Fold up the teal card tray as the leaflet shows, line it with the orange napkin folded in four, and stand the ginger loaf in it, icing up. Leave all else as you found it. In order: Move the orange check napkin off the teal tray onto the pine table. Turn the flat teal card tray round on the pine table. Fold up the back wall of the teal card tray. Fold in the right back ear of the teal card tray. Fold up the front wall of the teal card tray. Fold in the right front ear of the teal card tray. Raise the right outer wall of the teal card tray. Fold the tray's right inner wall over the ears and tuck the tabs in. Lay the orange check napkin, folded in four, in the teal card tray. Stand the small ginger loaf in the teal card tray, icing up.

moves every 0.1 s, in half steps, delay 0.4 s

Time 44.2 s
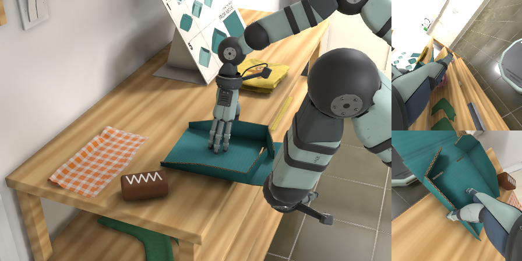C532 R519671528513592537467539414080t519536605i523620581m504635577r485623581e584587532 L548684456503600509468509406024t547412562i522380582m504372586r486381585e548576404

L451460516r498495493
Ri501501498m500492510r500499501 L451466511r498496493
Ri502504494m501489513 L467462485r497496494
L488456459r497497494
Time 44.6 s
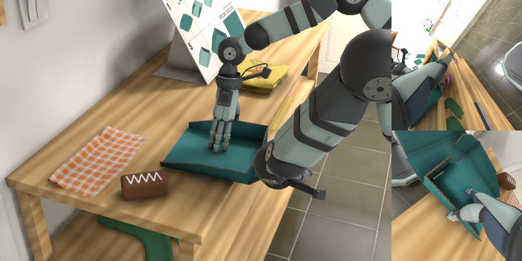C532 R519671528513592537467539414079t519536605i522620582m504635577r485622581e584587532 L542670458503600509468509406024t547412562i522380582m504371585r487381586e557569401

Rm500489513r499497503 L499470463r497497494
Ri501504494m499489513r499496504 Lr498498494
Rr499496505 L498500499
L499500502498500499500r500501499
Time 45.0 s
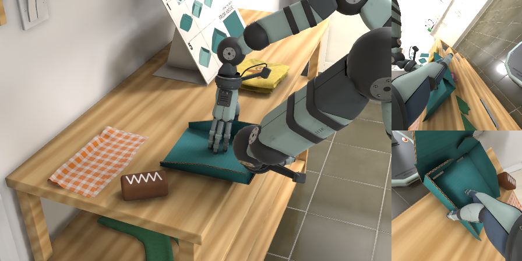C532 R519671528513592537468539414078t519537605i523621581m504635577r486623580e584587532 L534662457503600509467509406024t547412562i522380582m504371585r486379583e559568399

Lr501500501
Ri499500501m499494509r500500499 Lr501498500
Rm499495508r500502497 Lr501502503
Ri499499501r500503495 Lt509507504i500503504m500502502r501503504
